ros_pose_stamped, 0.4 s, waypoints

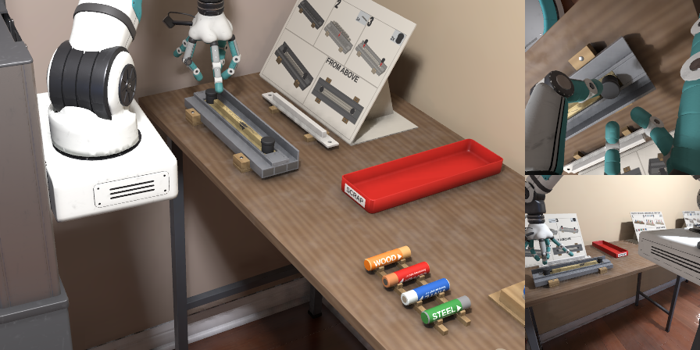R 446 491 968, 0 0 -100, 100 10 0, 45, tips 0 -31 146, 111 -36 131, 18 24 146, -18 25 146, -111 -36 131. Camera -212 -1262 1812, 35 78 -51, 92 -40 2
pose: {position: {x: 0.4464, y: 0.4912, z: 0.9682}, orientation: {x: -0.671, y: -0.741, z: -0.001, w: 0.000}}
gripper: {position: 0.0453}
thumb: {thumb_x: 0.0000, thumb_y: -0.0308, thumb_z: 0.1464}
index: {index_x: 0.1111, index_y: -0.0359, index_z: 0.1309}
middle: {middle_x: 0.0181, middle_y: 0.0245, middle_z: 0.1461}
ring: {ring_x: -0.0181, ring_y: 0.0249, ring_z: 0.1463}
little: {little_x: -0.1111, little_y: -0.0359, little_z: 0.1309}

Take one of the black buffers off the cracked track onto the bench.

pose: {position: {x: 0.4456, y: 0.4888, z: 0.9543}, orientation: {x: -0.671, y: -0.741, z: -0.001, w: 0.000}}
gripper: {position: 0.0461}
index: {index_x: 0.1126, index_y: -0.0367, index_z: 0.1294}
middle: {middle_x: 0.0185, middle_y: 0.0249, middle_z: 0.1462}
ring: {ring_x: -0.0186, ring_y: 0.0253, ring_z: 0.1465}
little: {little_x: -0.1126, little_y: -0.0367, little_z: 0.1294}
